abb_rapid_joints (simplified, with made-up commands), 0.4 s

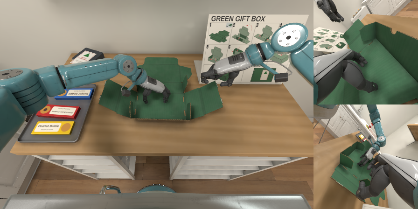R joints 57 51 -43 97 100 -74 -54, 481 -209 142, 11 12 -99, 7 99 13, 29, tips 16 16 107, 16 77 107, 6 43 75. L joints 78 21 -91 75 99 -47 -40, 503 4 17, 1 0 -100, -9 100 -1, 69, tips 16 -4 124, 21 -88 125, 5 -87 125. Torso joints 344. Base. Head 0 54. Camera 126 0 510, 58 0 -81, 0 -100 0
T_ROB_R: MoveAbsJ [57.0,51.2,-43.3,97.3,100.0,-74.4,-54.3], v10, fine, tool0;
T_ROB_R: g_MoveTo 28.5;
T_ROB_R: Set_thumb [16.4,16.4,106.7];
T_ROB_R: Set_index [16.2,76.6,107.2];
T_ROB_R: Set_middle [6.0,43.2,74.7];
T_ROB_L: MoveAbsJ [77.5,20.5,-91.0,74.6,98.8,-47.4,-40.4], v10, fine, tool0;
T_ROB_L: g_MoveTo 69.3;
T_ROB_L: Set_thumb [15.8,-3.6,124.3];
T_ROB_L: Set_index [21.5,-88.4,125.2];
T_ROB_L: Set_middle [4.6,-87.4,124.7];
Set_torso [344.4];
Set_base [0.0,0.0,0.0];
Set_head [0.0,54.4];

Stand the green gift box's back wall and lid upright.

T_ROB_R: MoveAbsJ [66.7,36.3,-49.7,79.7,90.8,-78.1,-57.6], v200, fine, tool0;
T_ROB_R: g_MoveTo 20.1;
T_ROB_R: Set_thumb [17.2,22.4,106.7];
T_ROB_R: Set_index [17.3,71.0,108.1];
T_ROB_R: Set_middle [6.3,43.5,74.3];
T_ROB_L: MoveAbsJ [76.5,20.5,-91.1,73.9,98.9,-46.9,-41.5], v20, fine, tool0;
T_ROB_L: g_MoveTo 67.9;
T_ROB_L: Set_thumb [15.4,-5.3,124.5];
T_ROB_L: Set_index [21.4,-89.0,125.2];
T_ROB_L: Set_middle [4.3,-88.4,125.5];
Set_base [0.0,-0.1,0.0];
